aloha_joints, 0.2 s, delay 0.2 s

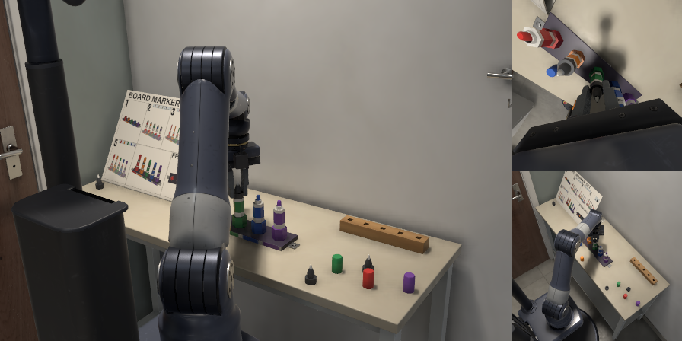R joints -30 38 72 0 70 153, 499 255 107, 0 -1 -100, 84 -54 0, 24. Torso joints 454. Base. Camera -554 -592 693, 75 56 -37, 59 -81 -3
[-0.528, 0.669, 1.249, -0.007, 1.228, 2.671, 0.22, 0.454, 0.000, 0.000, 0.000]

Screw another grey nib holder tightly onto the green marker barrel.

[-0.526, 0.667, 1.253, -0.004, 1.223, 2.674, 0.37, 0.454, 0.000, 0.000, 0.000]
